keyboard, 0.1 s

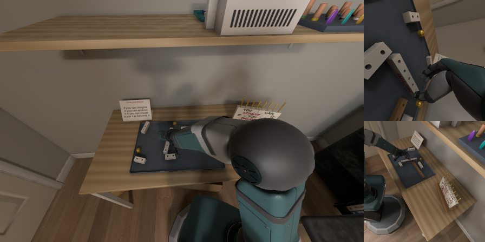R -81 608 417, 21 79 58, -97 7 25, 35, tips 15 22 125, 24 71 125, 6 72 125. Base. Head 26 49. Camera 1437, 0 75 66, 100 0 0

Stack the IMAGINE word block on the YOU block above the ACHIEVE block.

> f2 x1
